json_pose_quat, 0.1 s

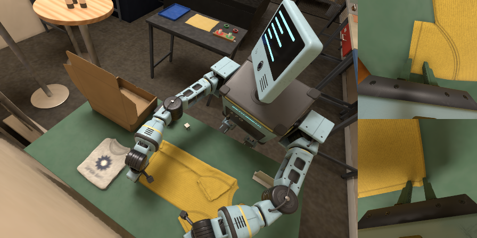R 699 -191 15, 1 -2 -100, 96 29 1, 28. L 680 175 15, 0 0 -100, -98 21 0, 28. Base. Camera 805 78 900, -47 -36 -81, -72 69 10
{"right": {"position": [0.699, -0.191, 0.015], "rotation": [0.010, 0.597, 0.802, -0.002], "gripper": 0.028}, "left": {"position": [0.680, 0.175, 0.015], "rotation": [0.002, -0.627, 0.779, 0.001], "gripper": 0.028}, "base": [0.000, 0.000, 0.000]}

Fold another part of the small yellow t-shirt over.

{"right": {"position": [0.699, -0.192, 0.011], "gripper": 0.024}, "left": {"position": [0.678, 0.175, 0.011], "gripper": 0.024}}
